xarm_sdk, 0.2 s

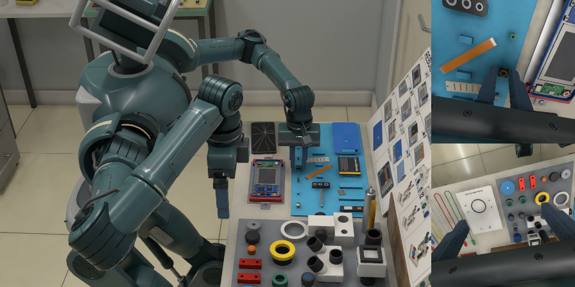R 270 -306 327, 0 0 -100, -1 100 0, 110. L 406 184 27, 0 0 -100, -100 0 0, 19. Base. Camera 397 -1193 1061, -13 81 -57, 99 11 -6
right.set_servo_cartesian([270.3, -305.8, 326.8, 179.8, -0.2, -179.5])
right.set_gripper_position(850)
left.set_servo_cartesian([406.1, 184.2, 26.7, 179.9, -0.1, -89.8])
left.set_gripper_position(149)
base.move(0.0, 0.0, 0.0)

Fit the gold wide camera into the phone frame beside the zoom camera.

right.set_servo_cartesian([270.4, -305.8, 326.8, 179.8, -0.2, -179.5])
left.set_servo_cartesian([406.0, 184.3, 26.7, 180.2, -0.3, -89.8])
left.set_gripper_position(138)
base.move(-0.2, 0.2, 0.0)
